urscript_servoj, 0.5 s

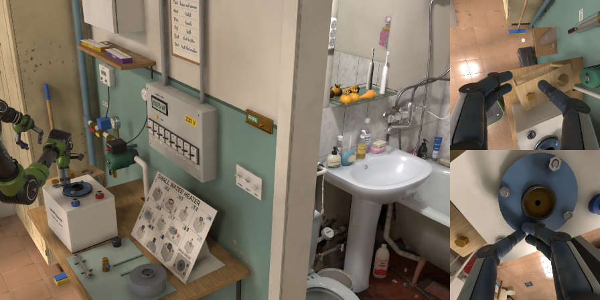R joints -36 20 83 17 -67 154, 524 137 237, -1 -1 -100, -50 -87 1, 0, tips 0 -8 145, 12 4 145, -12 7 146. L joints 33 6 111 37 -75 121, 550 440 321, 31 14 -94, 87 -44 22, 42, tips 0 30 146, 12 -28 146, -12 -29 147. Torso joints 841. Base. Camera -408 -1610 1207, 68 62 -40, 67 -74 1
servoj([-0.6271, 0.3467, 1.4459, 0.2905, -1.1663, 2.6933]) # right
rq_move(255) # right
set_thumb([0.000, -0.008, 0.145]) # right
set_index([0.012, 0.004, 0.145]) # right
set_middle([-0.012, 0.007, 0.146]) # right
servoj([0.5724, 0.1073, 1.9364, 0.6415, -1.3140, 2.1061]) # left
rq_move(171) # left
set_thumb([0.000, 0.030, 0.146]) # left
set_index([0.012, -0.028, 0.146]) # left
set_middle([-0.012, -0.029, 0.147]) # left
set_torso([0.841])
set_base([0.000, 0.000, 0.0000])

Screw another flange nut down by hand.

servoj([-0.6452, 0.3280, 1.4787, 0.1991, -1.1312, 2.8403]) # right
rq_move(239) # right
set_thumb([0.000, -0.014, 0.145]) # right
set_index([0.012, 0.011, 0.145]) # right
set_middle([-0.012, 0.013, 0.146]) # right
servoj([0.5732, 0.1068, 1.9375, 0.6421, -1.3147, 2.1058]) # left
rq_move(170) # left
set_thumb([0.000, 0.030, 0.145]) # left
set_index([0.012, -0.029, 0.146]) # left
set_base([0.000, 0.000, -0.0003])
